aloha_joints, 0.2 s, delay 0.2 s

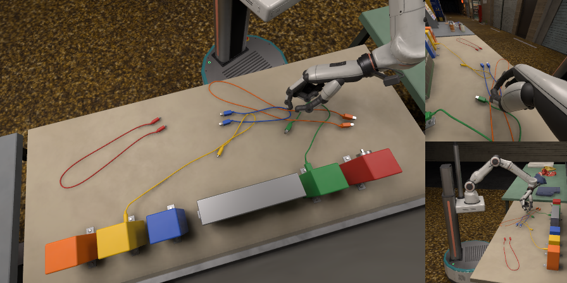R joints 13 42 85 -72 93 146, 592 -328 877, 19 -46 -87, -92 -38 0, 0, tips 37 81 160, 29 107 172, 9 61 105, -14 57 94, -30 55 84. Torso joints 479. Base. Camera 689 -740 1510, -29 16 -94, 60 80 -4
[0.231, 0.725, 1.490, -1.252, 1.627, 2.549, 0.00, 0.037, 0.081, 0.160, 0.029, 0.107, 0.172, 0.009, 0.061, 0.105, -0.014, 0.057, 0.094, -0.030, 0.055, 0.084, 0.479, 0.000, 0.000, 0.000]

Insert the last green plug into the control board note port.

[0.209, 0.896, 1.276, -1.399, 1.859, 2.379, 0.00, 0.037, 0.079, 0.163, 0.029, 0.116, 0.176, 0.009, 0.062, 0.105, -0.014, 0.057, 0.094, -0.030, 0.056, 0.085, 0.479, 0.000, 0.000, 0.000]
